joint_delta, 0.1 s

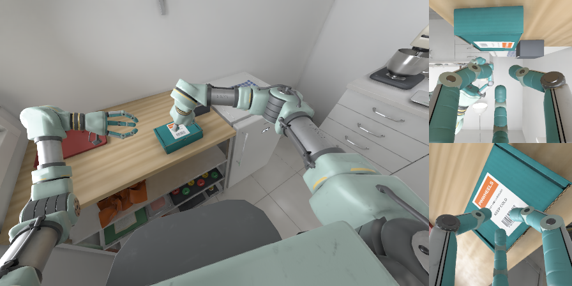R joints 85 18 -85 93 -148 90 30, 622 0 973, 50 18 -85, -80 -29 -53, 30, tips 0 -23 147, 20 12 146, -20 11 147. L joints 49 23 -4 74 120 -118 -76, 624 189 1004, 24 -84 -49, 77 47 -43, 28, tips 0 22 147, 19 -11 146, -19 -11 147. Torso joints 366. Base. Head -15 48. Camera 103 -19 1399, 64 -17 -75, -26 -97 0

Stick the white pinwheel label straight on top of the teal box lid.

R473494491498477483518501t500500500i500500500m500500500 L500500500500500500500501t500501500i500501500m500500500 B500500500
